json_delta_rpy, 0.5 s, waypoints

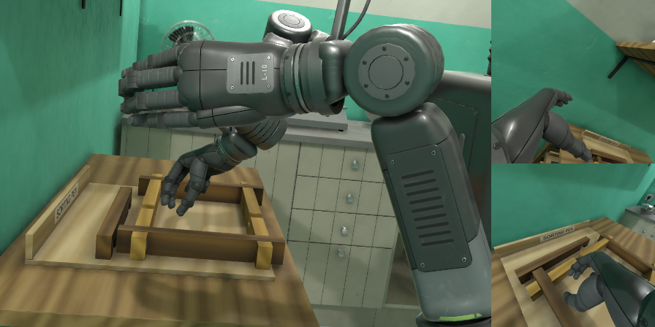R 507 -135 94, 36 19 -91, 49 -87 1, 32, tips 15 23 124, 23 70 125, 7 70 125, -9 40 66, -21 39 60. L 498 262 349, 34 -88 -33, -94 -34 -5, 96, tips 15 12 123, 21 -106 124, 4 -106 125, -13 -107 122, -28 -104 102. Base. Camera 489 832 406, -10 -97 -22, -99 8 11

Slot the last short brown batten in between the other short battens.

{"right": {"position": {"x": 63.4, "y": -39.9, "z": -0.1}, "rotation": {"roll": 0.4, "pitch": 0.3, "yaw": 33.7}, "grip": 0.34, "thumb": {"thumb_x": 0.2, "thumb_y": -0.4, "thumb_z": 0.0}, "index": {"index_x": 0.0, "index_y": 0.1, "index_z": 0.0}, "ring": {"ring_x": 0.0, "ring_y": 0.1, "ring_z": -0.4}, "little": {"little_x": 0.6, "little_y": 0.2, "little_z": -0.6}}, "left": {"position": {"x": 0.1, "y": -0.5, "z": 0.1}, "rotation": {"roll": 0.1, "pitch": -0.1, "yaw": 0.0}}, "base": {"forward": 0.0, "left": -0.1, "turn_left": 0.0}}
